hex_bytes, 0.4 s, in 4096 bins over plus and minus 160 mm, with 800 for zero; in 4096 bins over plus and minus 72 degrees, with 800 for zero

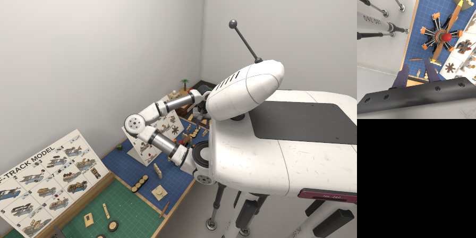R 113 694 741, 0 100 0, -99 0 10, 41. Base. Camera 965, -2 65 76, 100 3 0

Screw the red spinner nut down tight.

done
